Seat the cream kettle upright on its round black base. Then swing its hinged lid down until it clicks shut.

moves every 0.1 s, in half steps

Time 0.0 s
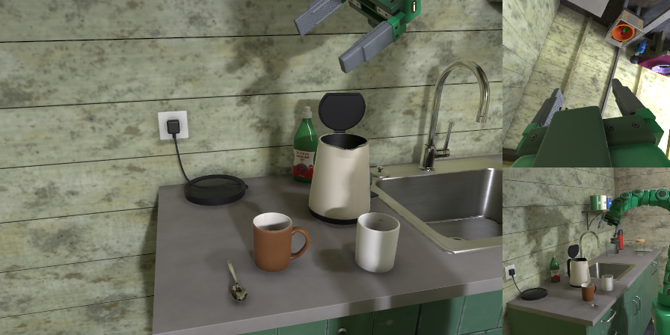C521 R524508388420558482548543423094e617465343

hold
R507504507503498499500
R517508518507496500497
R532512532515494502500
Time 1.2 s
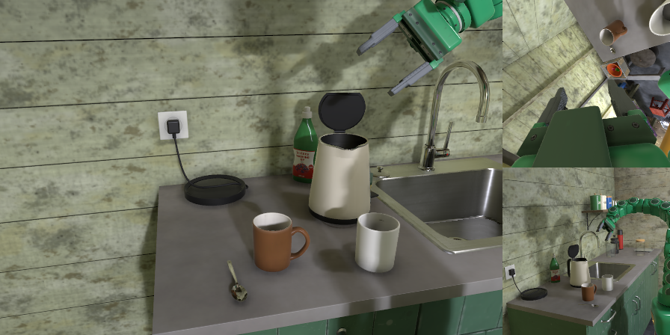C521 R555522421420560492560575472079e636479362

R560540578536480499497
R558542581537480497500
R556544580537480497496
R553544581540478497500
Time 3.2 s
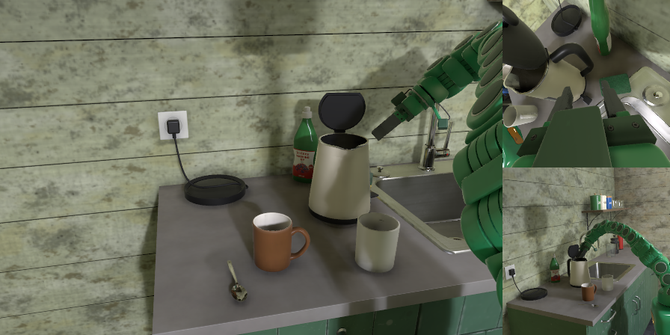C521 R582575502429570507528518594056e621516429

R450542537529478492497
R441528519522482495500
R450516509517486496500
R467510503511492497500
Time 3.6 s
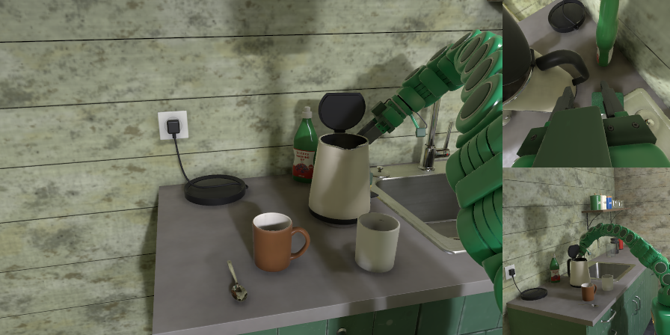C521 R571581506431572509515502599053e614519433

R484504499
hold
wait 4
R500498500
hold
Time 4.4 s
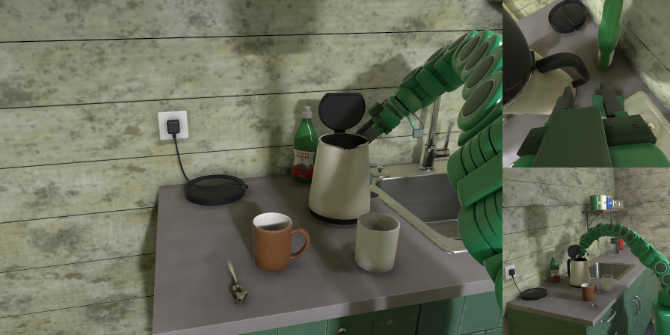C521 R570581505431572510515501599053e613518432

hold
R490504501
R480512502
R467518503
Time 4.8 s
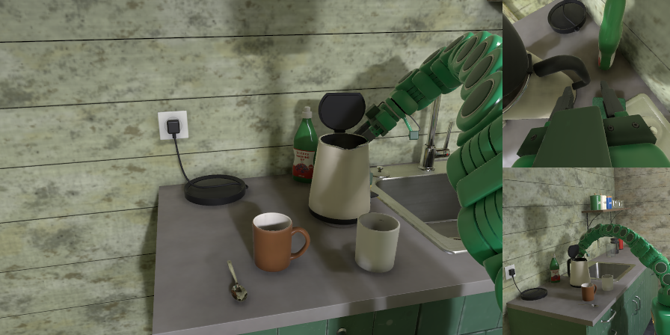C521 R567583506431572510515501599053e612519433

R457522504
R456524503500498500500
R457522504
R462520504
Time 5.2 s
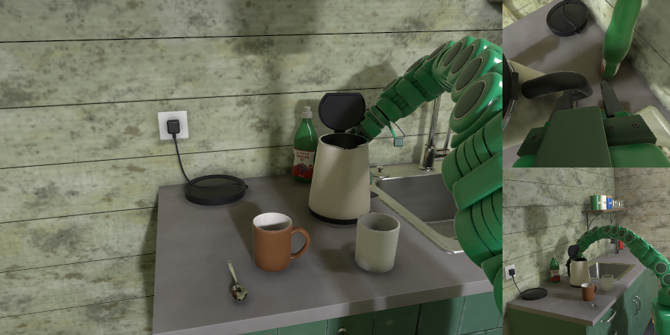C521 R558588507431572509514501599053e607521435

R466518505
R472516504
R477512502
R487506501
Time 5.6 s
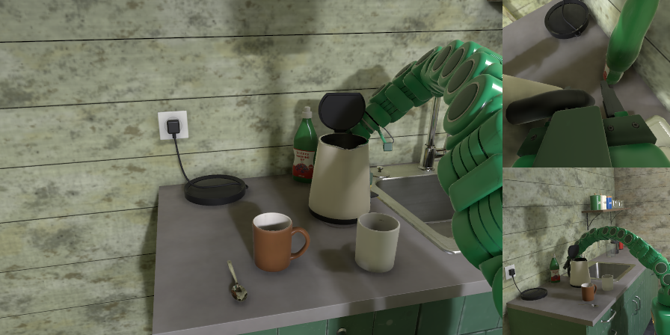C521 R552592507431572509514502599053e602522436

hold
R500500500500500500460
R500500500500500500460
R500500500500500500460
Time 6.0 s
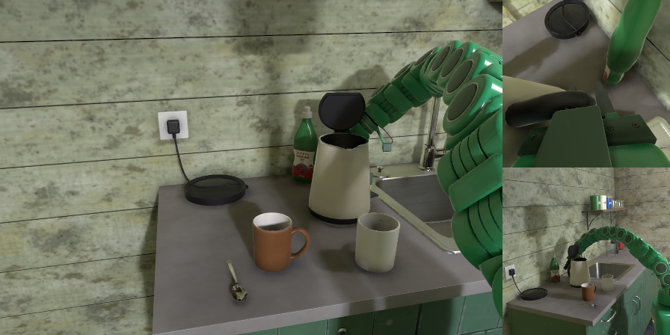C521 R552592507431572509514501599029e602523436

R502498501500500500466
hold
hold
hold
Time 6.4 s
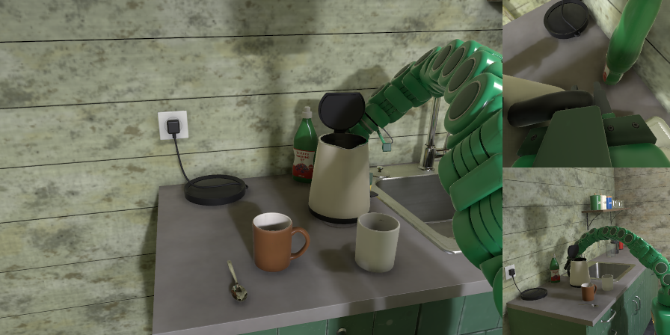C521 R552592507431572510514500599028e602522436

hold
R501488498
R500474500494500501500
R500454500493502500500
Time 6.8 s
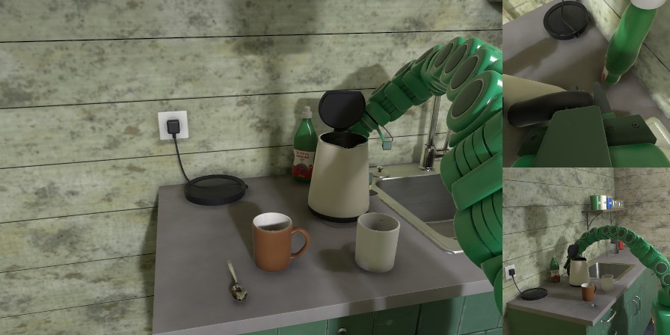C521 R552589508431572512514498599028e603521435

R498440499487506501500
R490436501486516500500
R478448501488526500500
R468468494487532501500
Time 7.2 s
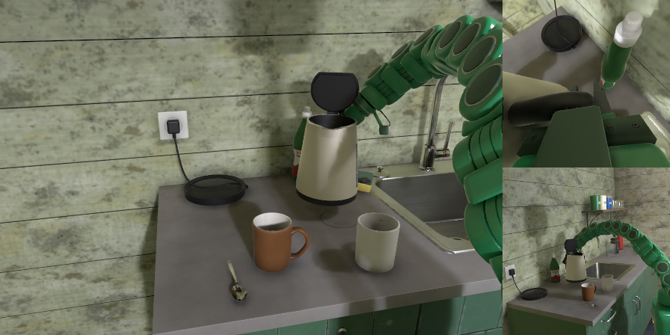C521 R548579508435573521529499596028e601512430

R463486491483538504500
R461488490485540505500
R460490484487540506500
R461490480487540506500
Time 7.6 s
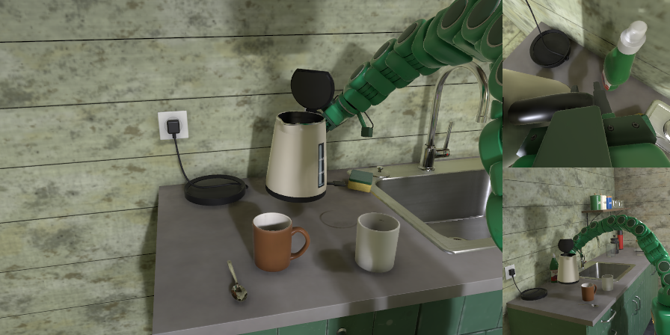C521 R539578506444574538556500583028e596503421

R459494479487540506500
R456490479487540506500
R457488478489540507500
R454494476489540507500
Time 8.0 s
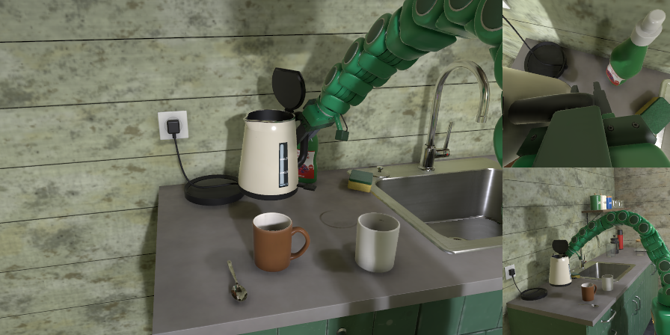C521 R530578502460576551579502561028e581494412

R453494477490540505500
R453494477490540505500
R451494476491538506500e405496466
R448492477491538506500e411504468
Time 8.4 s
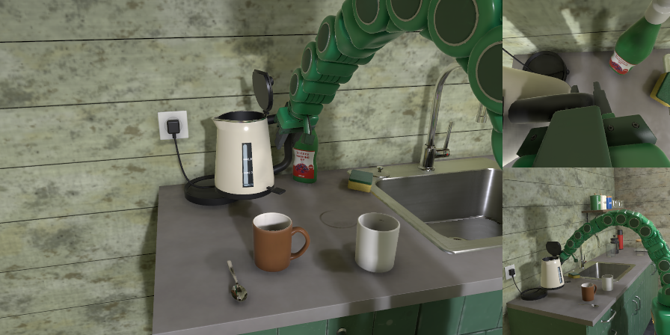C521 R520579498479579558594500534028e554492402

R446490478491540506500e415510470
R445488482494538510500e424514474
R445488482495534511500e437518479
R457496489495526511500e455520493
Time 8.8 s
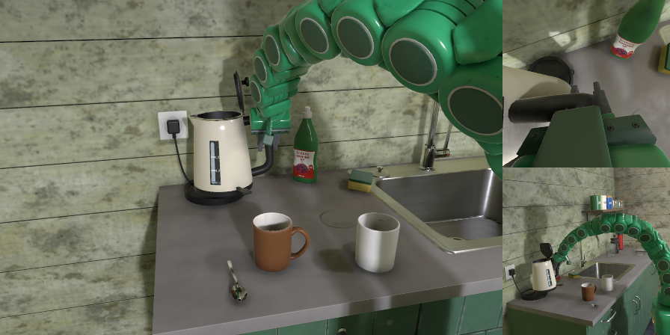C521 R508579493498582558600498506028e532498394

R463500498498518511500e473520505
R481506507500510512500e493510515
R490506512e504500519
R500502507e509492515
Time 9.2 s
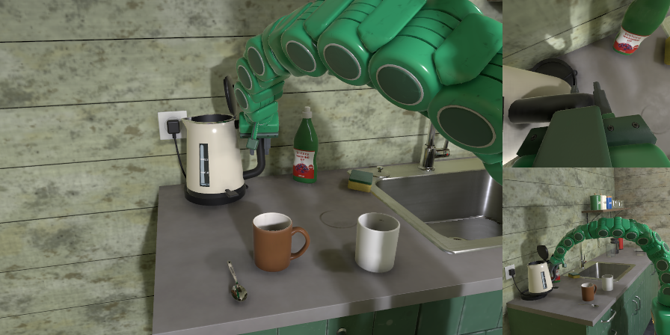C521 R504583495501582557600498500028e527504396

R501492503501500510500e510488506
R498488499500500514500e510484504
Re508484503
R498490499501500513500e507486504
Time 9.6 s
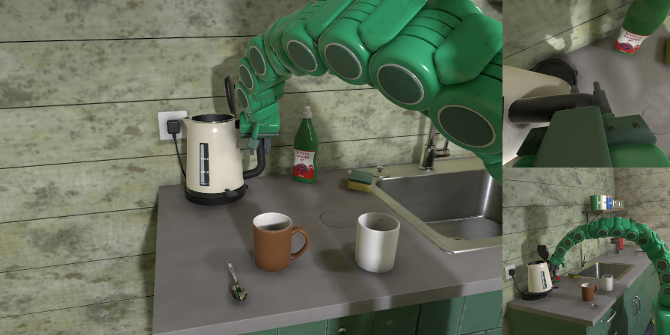C521 R504582495500582557600500500028e527504396

R500492500501500513500e505488503
Re505488503
R497490498501500513500e504488505
R497490498e504488505
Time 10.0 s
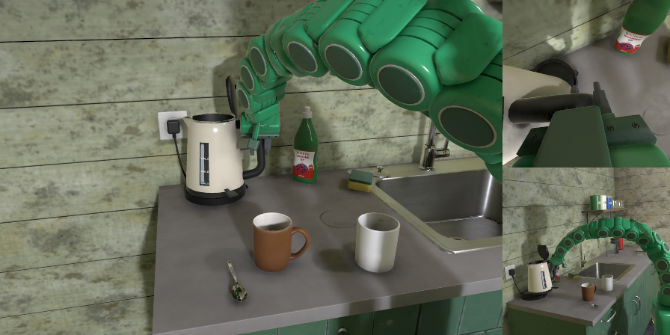C521 R505582495499582558600501499028e527504396

Re506486506
Re505486508
Re505486508
Re503486507
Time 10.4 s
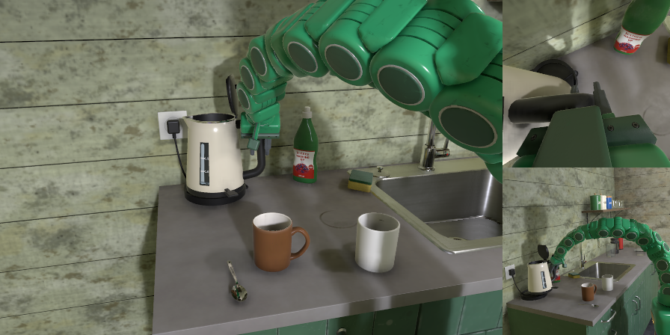C521 R505582495499582558600501499028e527504396

R498492492e503486502
R499492487501500510500e499484497
R498494480499500509500e497484493
R498496473497500508500e496484488
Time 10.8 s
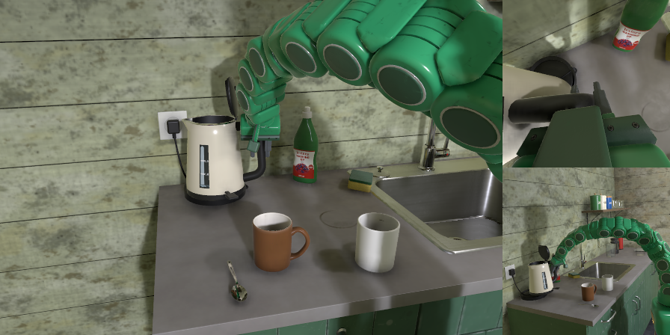C521 R505583492501582557600500499028e526504393

R500496474498500506500e494484487
R498498477500500507500e495486490
R495500485499498509500e498488499
R496500495498498511500e504488512
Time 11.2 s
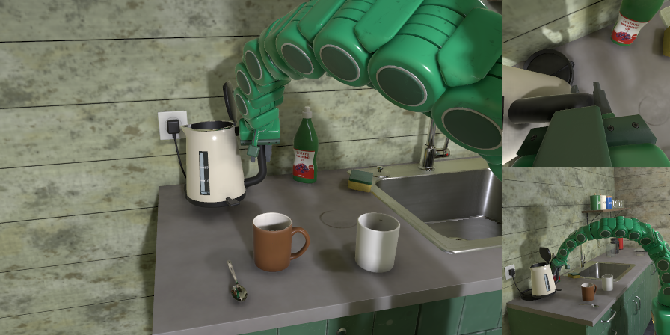C521 R505585488502583556600497500028e525504390

R499496502498500511500e507490519
R498492503495502511500e508488521
R497490505495500511500e512486526
R496490507495500511500e512486526
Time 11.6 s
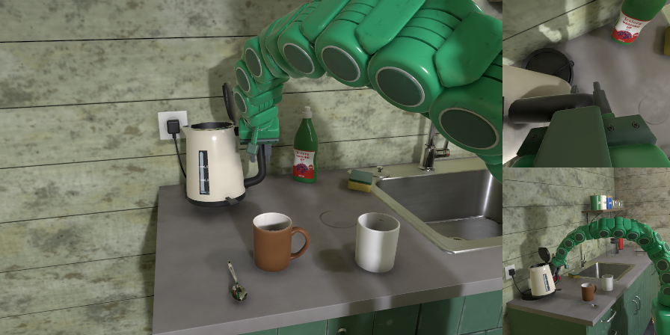C521 R505585489503585552600497500028e526504393

R498490506494500510500e511486528
R498488506495500511500e510488525
R497488505497500512500e509488520
R496488502498500511500e507488516
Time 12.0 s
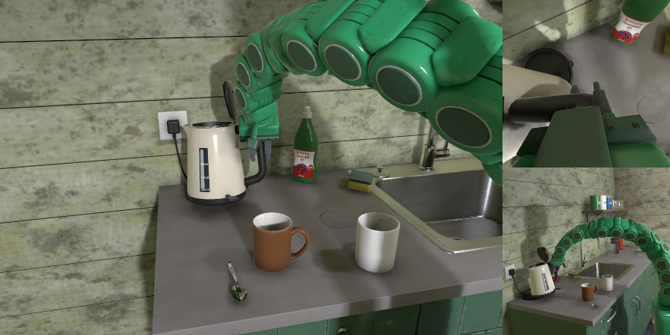C521 R505585491504587549600496499028e527504398

R497488501496498510500e505490515
R499488502e507488516
Re504488512
Re502490508
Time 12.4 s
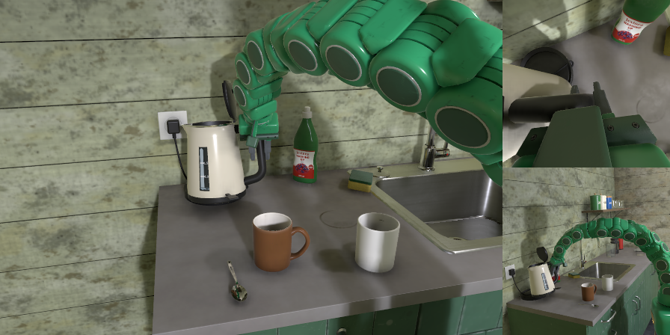C521 R505585491504588547600496500028e528504399

Re501490510
R497490501500500512500e501488510
Re502488508
Re500490507
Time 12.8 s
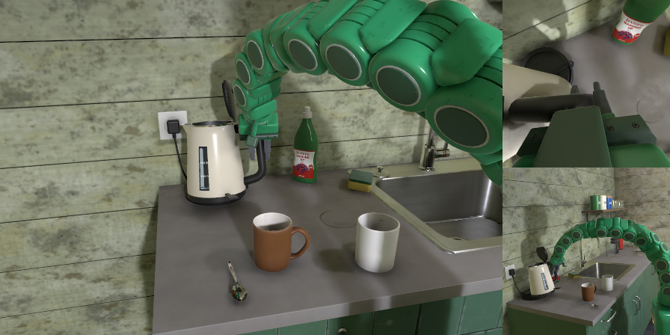C521 R505585491504588547600496500028e528504399

Re500490504
Re500490504
Re500490504
R498492496e500490504
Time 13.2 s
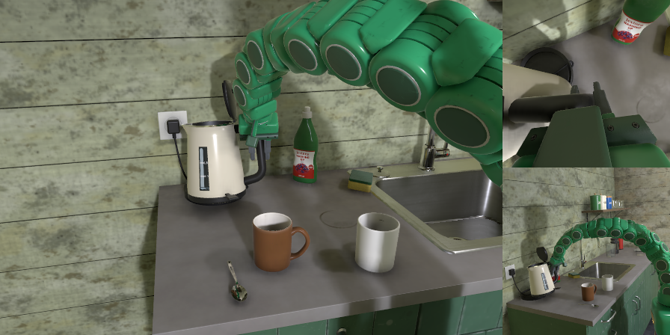C521 R505585491504588547600496500028e528504399

R498494496e500490504
R499494497e498490506
R498494496e500490504
R497494498e498490506
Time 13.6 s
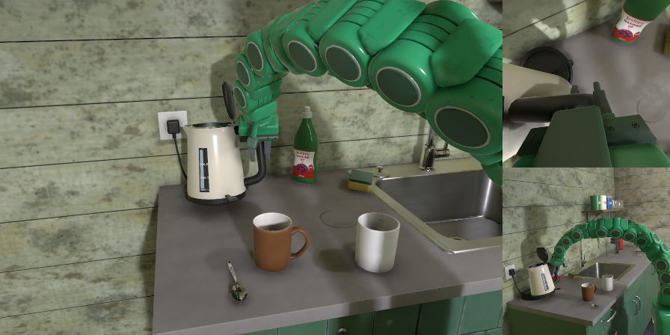C521 R505585491504588547600496500028e528504399

R498494499e500490507
R498494499e498492506
R499488497
hold
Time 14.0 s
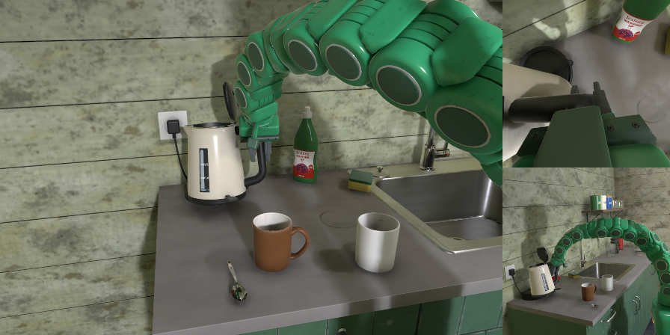C521 R505586491503588547600496500028e528504399

hold
R496492500
hold
hold
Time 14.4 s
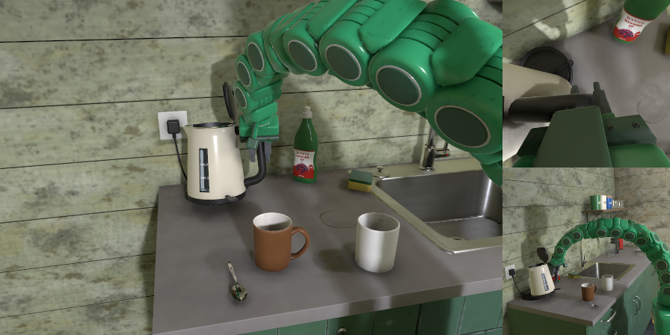C521 R505586491503588547600496500028e528504399

R495492504499500509500
R494492510
R496494514
R497496517503500511500
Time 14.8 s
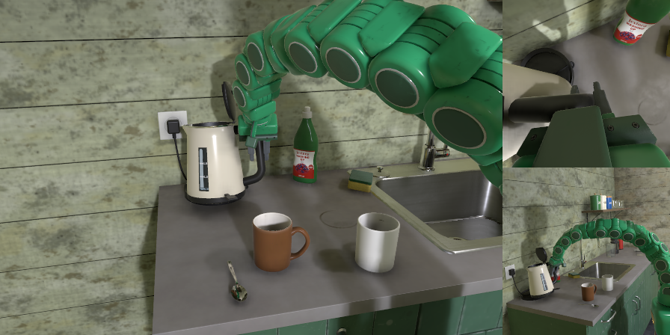C521 R504586493503588547600496500028e529505401

R495494516
R494492517504502509500
R494492517
R494492517505502510500
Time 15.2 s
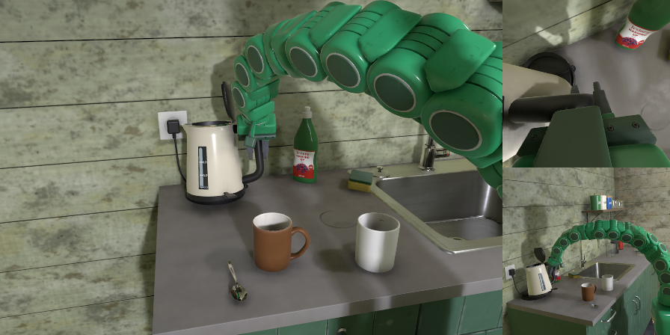C521 R503586497503588548600496500028e529507405

R495494518505500510500
R495494518
R496494514
R495494511505502510500
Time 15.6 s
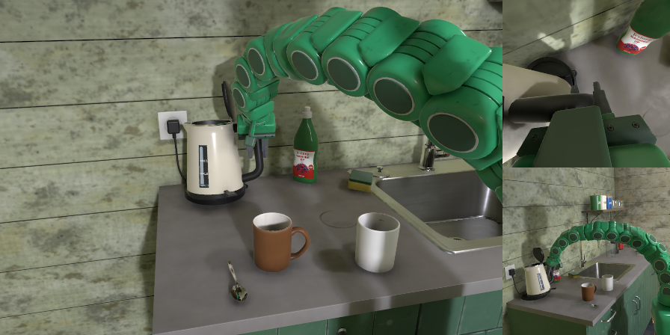C521 R503586500503587549600497500028e530509408

R493494507
hold
hold
hold
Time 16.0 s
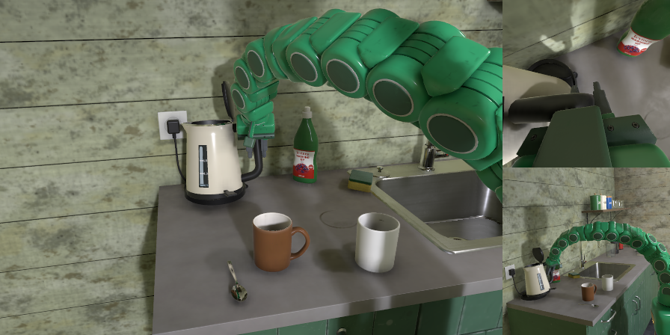C521 R503587501503586550600497500027e530509408

R495494504
R495494508
R494496513504500509500
R495496516506500509500
